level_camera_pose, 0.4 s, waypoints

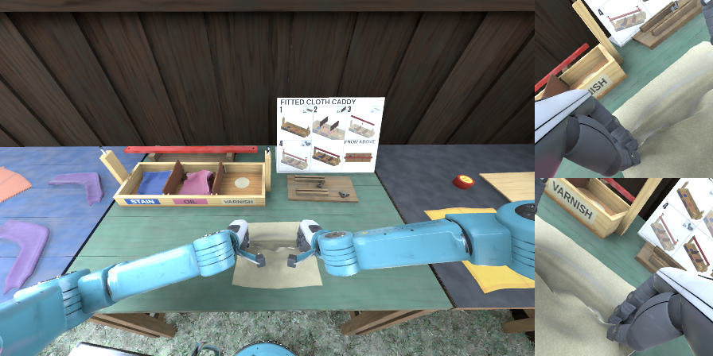R 105 559 266, -10 99 0, 0 0 100, 0, tips 16 38 125, 23 50 125, 4 51 124. L -67 558 266, 11 99 0, 0 0 -100, 0, tips 14 -35 125, 20 -48 125, 5 -52 124. Base. Head 8 45. Camera 1374, 0 71 70, 100 0 0
R526640316490599500500500600000t500500500i500500500m500500500 L483640316511599500500500400000t500500500i500500500m500500500 B500500500 E500500

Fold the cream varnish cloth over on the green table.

R526639316489599500500500600000t500516494i497489495m500497499 Lt502485495i500509496m500503498 E499500
